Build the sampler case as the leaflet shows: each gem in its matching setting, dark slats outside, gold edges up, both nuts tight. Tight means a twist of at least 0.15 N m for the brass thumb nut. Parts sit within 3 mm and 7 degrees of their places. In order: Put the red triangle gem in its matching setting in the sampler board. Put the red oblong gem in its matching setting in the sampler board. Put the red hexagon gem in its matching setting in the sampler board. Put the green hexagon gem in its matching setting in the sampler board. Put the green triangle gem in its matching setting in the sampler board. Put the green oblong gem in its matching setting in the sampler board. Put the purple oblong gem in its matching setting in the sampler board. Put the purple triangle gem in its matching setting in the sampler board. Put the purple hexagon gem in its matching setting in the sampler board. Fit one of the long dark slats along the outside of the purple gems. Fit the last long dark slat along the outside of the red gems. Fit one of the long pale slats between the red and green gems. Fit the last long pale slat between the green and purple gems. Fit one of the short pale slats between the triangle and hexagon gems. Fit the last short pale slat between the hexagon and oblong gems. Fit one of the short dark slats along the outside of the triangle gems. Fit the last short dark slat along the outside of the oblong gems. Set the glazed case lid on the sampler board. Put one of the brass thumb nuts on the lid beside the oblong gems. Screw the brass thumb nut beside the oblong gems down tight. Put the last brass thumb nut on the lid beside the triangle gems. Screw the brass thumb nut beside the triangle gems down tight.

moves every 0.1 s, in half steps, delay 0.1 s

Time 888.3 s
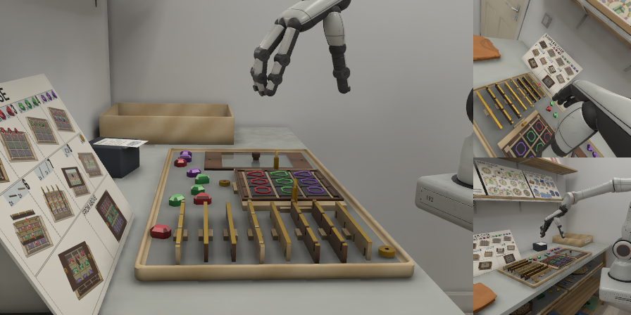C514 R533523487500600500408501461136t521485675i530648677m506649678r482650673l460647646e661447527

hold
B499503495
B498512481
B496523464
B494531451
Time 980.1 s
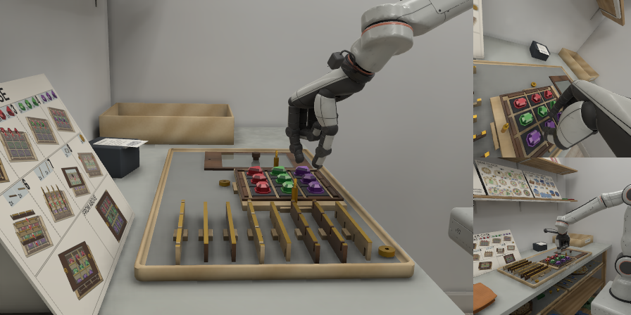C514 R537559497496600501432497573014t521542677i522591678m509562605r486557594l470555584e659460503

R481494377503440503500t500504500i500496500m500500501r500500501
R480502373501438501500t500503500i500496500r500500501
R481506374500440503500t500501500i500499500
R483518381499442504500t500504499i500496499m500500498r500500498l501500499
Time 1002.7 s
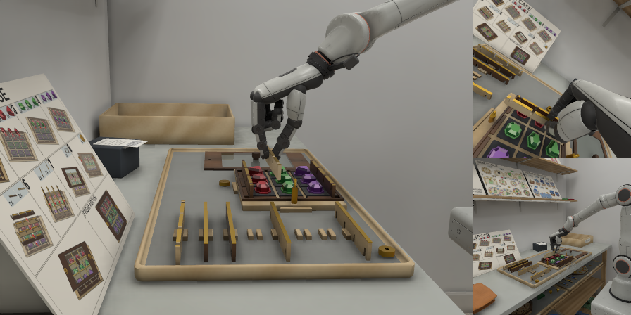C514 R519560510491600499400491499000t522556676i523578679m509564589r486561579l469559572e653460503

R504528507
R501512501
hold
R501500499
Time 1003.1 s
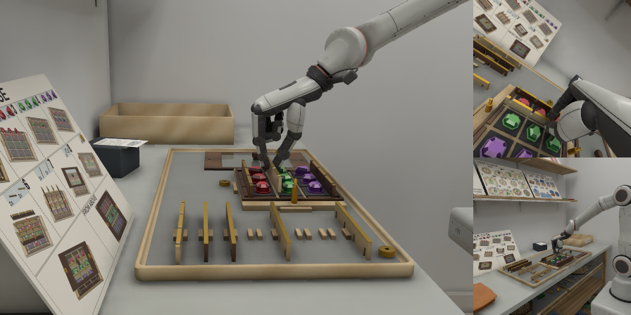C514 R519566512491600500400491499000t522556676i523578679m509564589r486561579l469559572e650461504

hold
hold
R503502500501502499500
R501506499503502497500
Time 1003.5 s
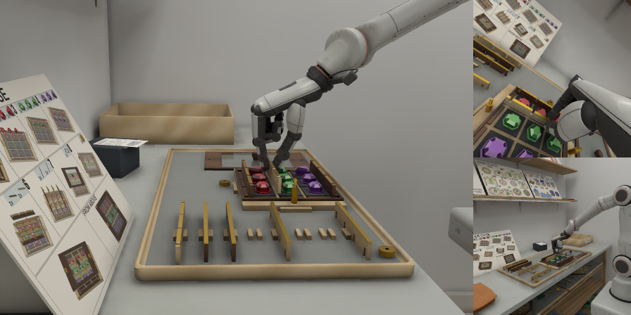C514 R519567512491600500400491499000t522556676i523578679m509564589r486561579l469559572e650461504

R501506499503502497500
R501504499
R501504499
R501508501
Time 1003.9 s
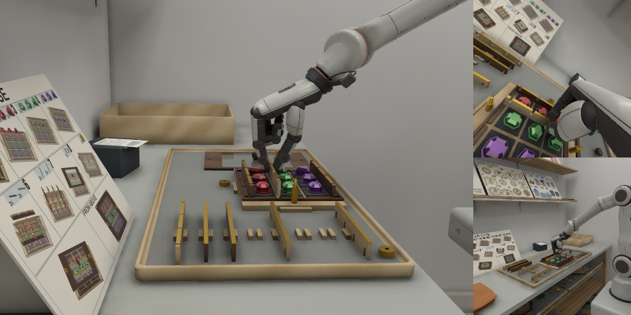C514 R519568512493600501400493501000t522556676i523578679m509564589r486561579l469559572e649461504

R501510501
R501508501
R501504499
hold
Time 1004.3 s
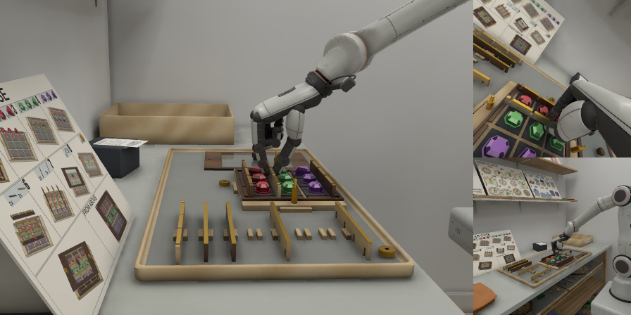C514 R519570512493600502400493501000t522556676i523578679m509564589r486561579l469559572e648461504

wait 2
Rt501507498i501492497
Rt499500500i500499500
Rt500499500i500501500
Rt500498500i500501500
R501500501t501498500i500502500
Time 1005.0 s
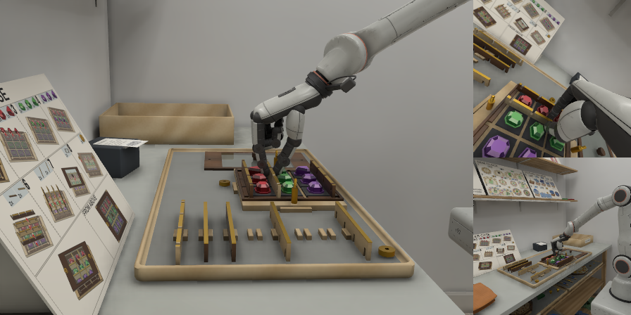C514 R519570512493600502400493501000t521555677i523579679m509564589r486561579l469559572e648461504

Rt501498500i500503500
Rt500494500i499506499m500497504r500498505l500498504
Rt500494500i499504499m500499505l500498505
Rt500494500m500499510r500496506l501498508
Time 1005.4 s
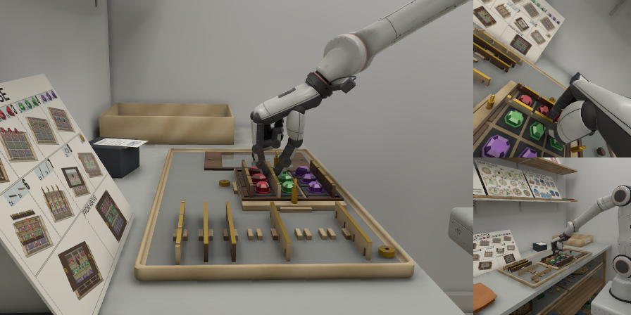C514 R519570512493600502400493501000t521553676i523582678m509563590r486560581l469559573e648461504

Rt501494500r500498507l501499506
R503492500t501495501m500500504r500499506l500500504
R503480500t501495501m500500503r500501505l500500502
R501466499m500500503r500500503l501500502
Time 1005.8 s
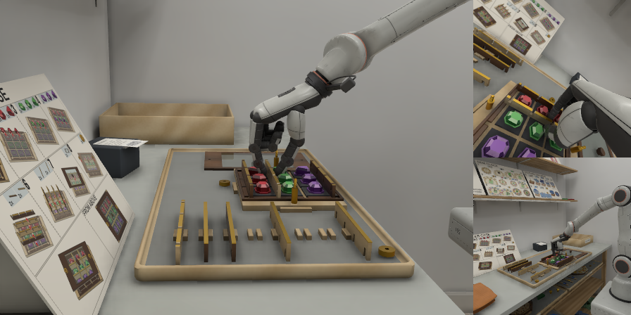C514 R519570512493600502400493501004t521548676i522585678m509562600r486557590l469556581e649461504

R499456496t500500501r500500503l501500502
R489460480t500503500m499500503l501499502
R474476458
R460494432m500500503
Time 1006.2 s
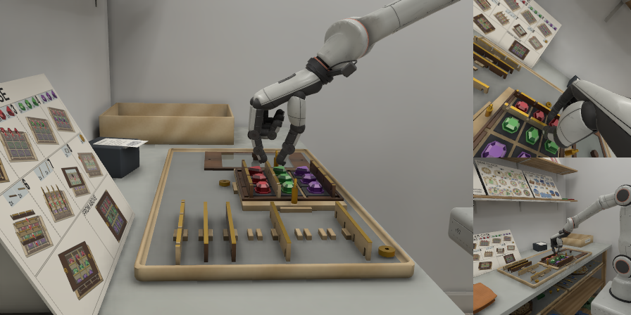C514 R518562510492600501400492501006t521546677i522585678m509562603r486557593l470556584e651460503

R449500410499498501500
R440498395t500501500m500500501
R439498394
R439498394
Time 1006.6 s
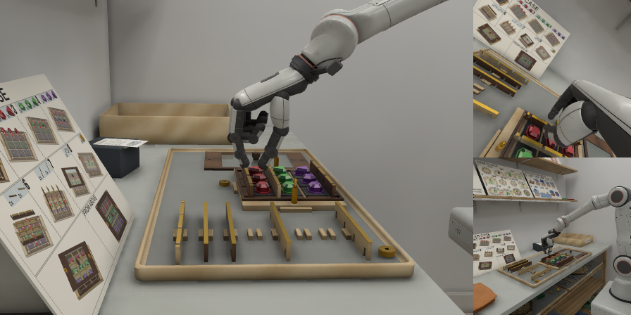C514 R507561492493600501400493500004t522548677i522585678m509562606r486557594l470555584e641462501

R438498390497500503500
R438498393
R439498394
R440502395
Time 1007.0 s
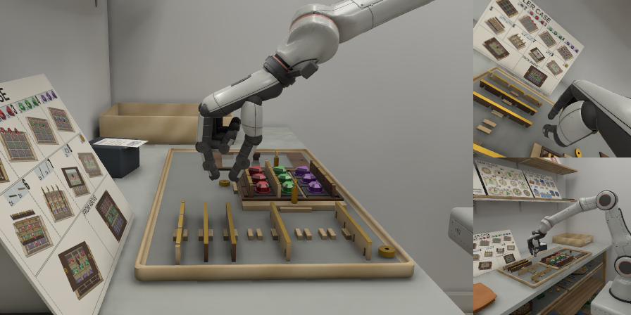C514 R493561468493600501400493500004t522548677i522585678m509562606r486557594l470555584e627466495

R445510403
R456516422
R470516451496498504500
R484510476
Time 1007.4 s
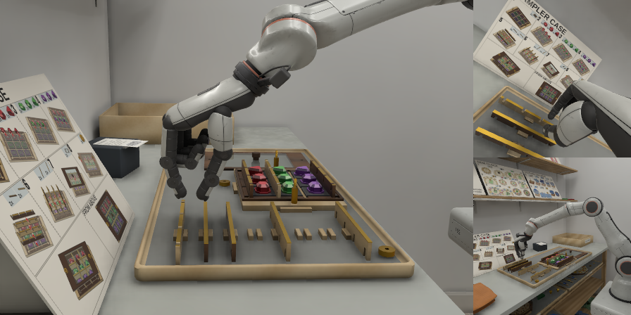C514 R481564447493600501400493500004t522548677i522585678m509562606r486557594l470555584e613474486

R496502493
hold
hold
hold
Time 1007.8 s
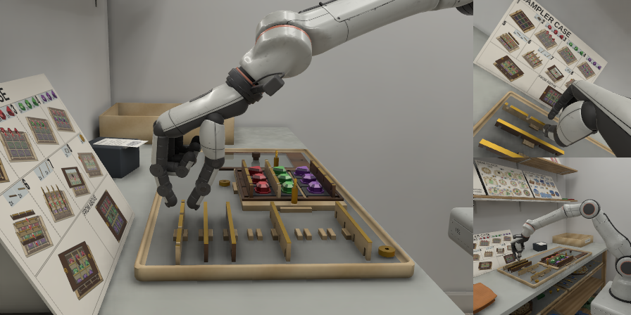C514 R479565443492600500400492500004t522548677i522585678m509562606r486557594l470555584e611476485

hold
hold
hold
R503498503
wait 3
R500506503
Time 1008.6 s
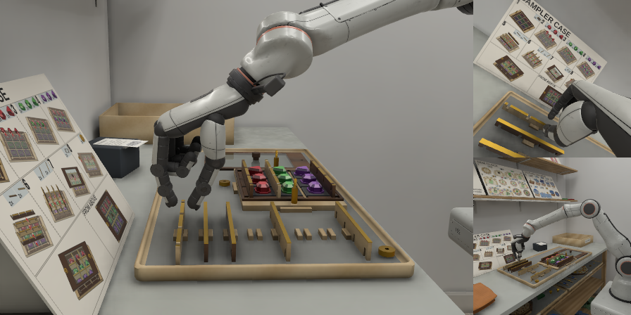C514 R479565444491600500400491500004t522548677i522585678m509562606r486557594l470555584e611475485

R499514504503502500500
R500516506
R501512501500500500500
R501514501
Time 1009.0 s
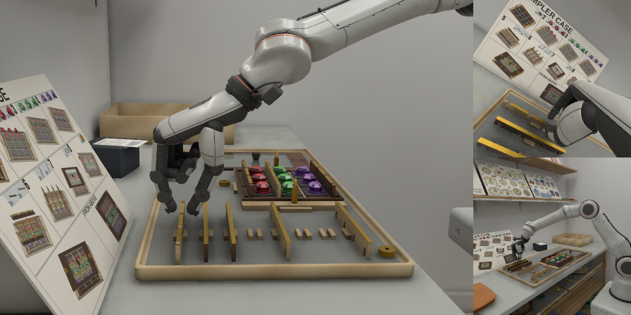C514 R479568444492600501400491500004t522548677i522585678m509562606r486557594l470555584e610476484

R501520501
R501516501
R501508501
R503504503
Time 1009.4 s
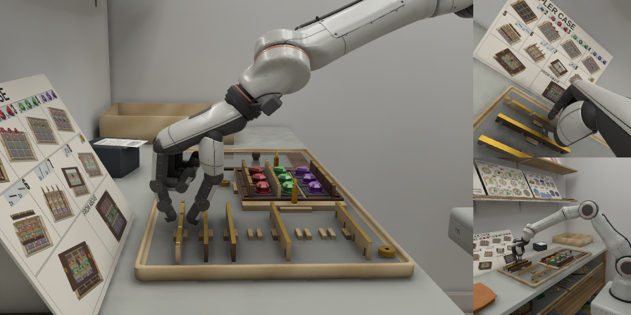C514 R479572444492600500400492500004t522548677i522585678m509562606r486557594l470555584e609477484

hold
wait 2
Rt500505500i501496500
hold
Rt499505500i500496500
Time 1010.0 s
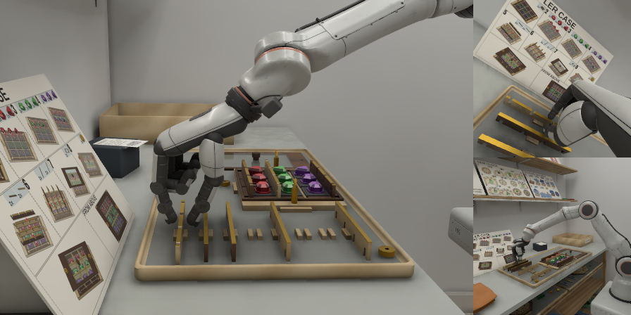C514 R479573444492600500400492500002t522549677i522584678m509562606r486557594l470555584e609477484

Rt500504500i500496500
Rt500504500i500496500
Rt500505500i500498500
Rt501505498i501496498m500500499r500500499
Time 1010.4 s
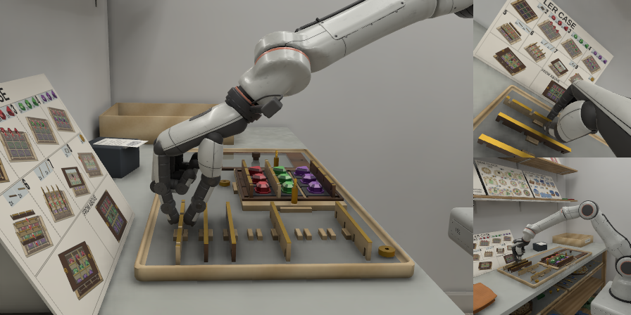C514 R479572444491600500400491500000t521555677i523580678m509562606r486557594l470555584e609477484

R501498501t501509496i502490496m500500495r500500496l500500497
Rt501514494i502485494l501500496
Ri502486495m500500495r500500496l501501496
R501496501t501513496m500500496r500500496l501501496
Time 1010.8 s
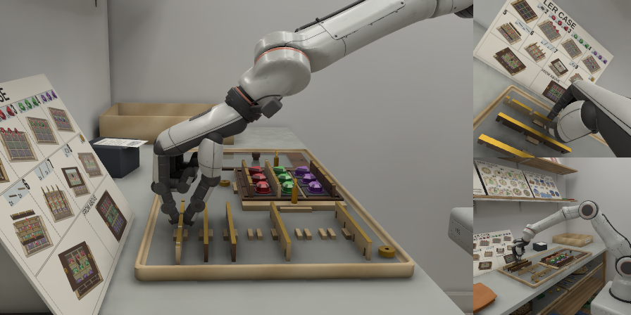C514 R479573444492600500400492500000t522556676i523578677m509562602r486557591l470556582e609477484

R501494501m500500496r500500496
R501484501m500500496r500501496l500501497
R501472501m500500496r500501496l500501497
R504452504m500500496r500501496l500501497
